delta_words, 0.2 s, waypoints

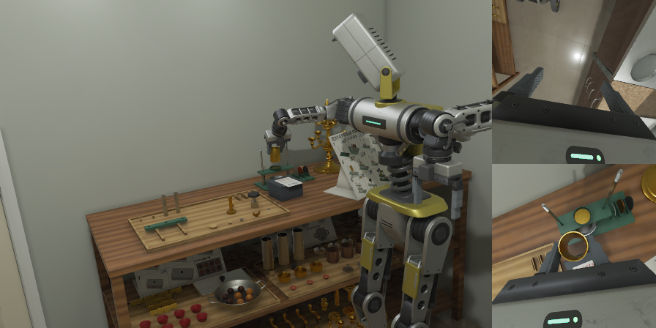R 84 575 2158, -17 83 53, 96 0 29, 49. L 430 474 1120, 0 100 0, 43 0 -90, 110. Base. Camera 774, -2 28 96, 100 9 0

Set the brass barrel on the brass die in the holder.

R right 17 down 11 away 49 cw 6 close 12 L right 1 down 1 near 1 B501500500
